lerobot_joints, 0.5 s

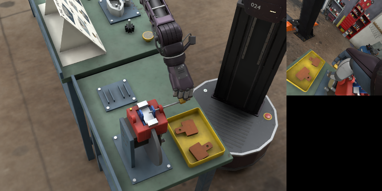R joints 95 44 -94 90 99 -53 -8, 560 -104 1029, 0 0 -100, 60 80 -1, 13, tips 13 21 105, 14 57 106, 5 37 62, -8 34 56, -18 33 50. Torso joints 678. Base. Camera 1209 113 1952, -51 -28 -81, -48 88 0
{"j1.pos": 95.0, "j2.pos": 44.1, "j3.pos": -93.9, "j4.pos": 90.4, "j5.pos": 98.5, "j6.pos": -53.2, "j7.pos": -8.2, "grip.pos": 16, "thumb_x.pos": 13.1, "thumb_y.pos": 21.2, "thumb_z.pos": 104.7, "index_x.pos": 13.8, "index_y.pos": 56.8, "index_z.pos": 105.7, "middle_x.pos": 5.3, "middle_y.pos": 36.8, "middle_z.pos": 62.0, "ring_x.pos": -8.1, "ring_y.pos": 33.7, "ring_z.pos": 55.6, "little_x.pos": -17.9, "little_y.pos": 33.3, "little_z.pos": 49.7, "t1.pos": 678.0, "forward.pos": 0.0, "left.pos": 0.0, "turn_left.pos": 0.0}

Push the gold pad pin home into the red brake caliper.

{"j1.pos": 93.4, "j2.pos": 42.7, "j3.pos": -92.1, "j4.pos": 82.0, "j5.pos": 102.0, "j6.pos": -55.1, "j7.pos": -16.2, "grip.pos": 16, "thumb_x.pos": 13.1, "thumb_y.pos": 21.3, "thumb_z.pos": 104.7, "index_x.pos": 12.4, "index_y.pos": 57.7, "index_z.pos": 104.7, "middle_x.pos": 5.2, "middle_y.pos": 36.2, "middle_z.pos": 62.0, "ring_x.pos": -8.2, "ring_y.pos": 33.8, "ring_z.pos": 55.2, "little_x.pos": -17.4, "little_y.pos": 33.4, "little_z.pos": 49.1, "t1.pos": 678.0, "forward.pos": -0.2, "left.pos": 0.1, "turn_left.pos": 0.0}
